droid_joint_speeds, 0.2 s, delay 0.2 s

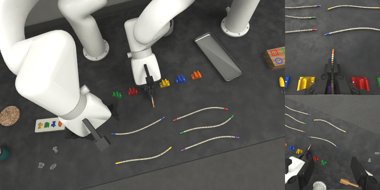R joints 24 -8 -20 127 10 55 -28, 509 -268 231, 9 20 -98, 45 -88 -14, 85. L joints 43 29 28 121 -76 53 133, 339 -111 42, 63 7 -77, 10 -100 0, 4. Camera 695 -126 810, -41 -2 -91, 14 99 -9

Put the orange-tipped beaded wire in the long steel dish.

[0.20, 0.21, 0.13, 0.12, 0.41, -0.50, -0.63, 0.62, -0.03, -0.50, 0.24, 0.03, 0.64, 0.20, -0.39, 1.00]
